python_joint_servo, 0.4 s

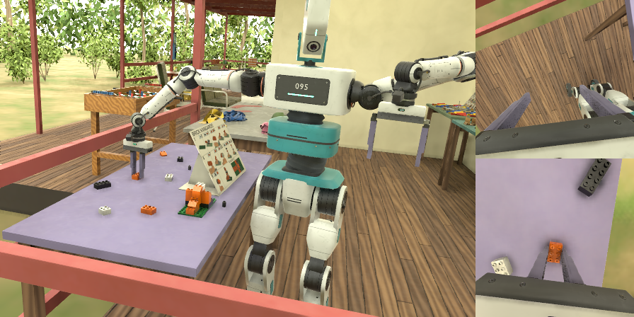R joints 74 96 -125 63 -59 47 -49, 175 -725 18, 0 0 -100, 6 -100 0, 31. L joints -3 114 12 124 114 -84 36, 329 362 326, 0 0 -100, 0 -100 0, 128. Torso joints 398. Base. Camera 1623 412 618, -88 -39 -26, -42 91 7
right.servo_j([1.286, 1.677, -2.186, 1.108, -1.032, 0.812, -0.858])
right.gripper.move(0.031)
left.servo_j([-0.054, 1.987, 0.211, 2.167, 1.998, -1.458, 0.628])
left.gripper.move(0.128)
torso.move(0.398)
base.move(0.000, 0.000, 0.000)

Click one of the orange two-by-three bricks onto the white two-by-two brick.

right.servo_j([1.289, 1.712, -2.131, 1.141, -1.098, 0.848, -0.823])
right.gripper.move(0.000)
left.servo_j([-0.050, 1.984, 0.208, 2.168, 1.997, -1.460, 0.628])
